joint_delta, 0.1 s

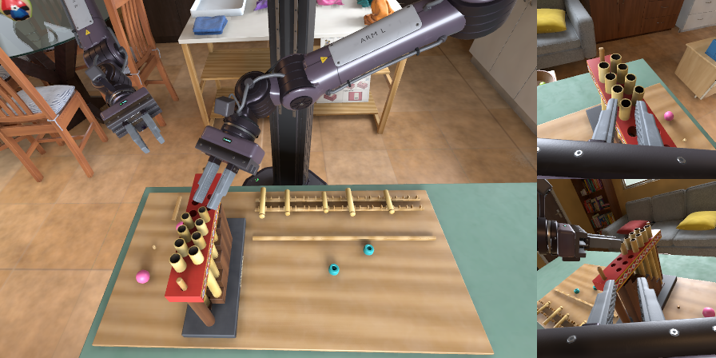R joints 71 60 -120 103 26 15 -101, 516 -99 276, 51 83 -22, 80 -55 -22, 25. L joints 66 42 -104 105 8 -54 -91, 599 79 263, 86 -14 -50, -16 -99 1, 21. Torso joints 909. Base. Camera 831 310 662, -59 -28 -76, -37 93 -5

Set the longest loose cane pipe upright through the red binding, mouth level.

R466499534549461407664502 L527575491580509535471500 B500500500
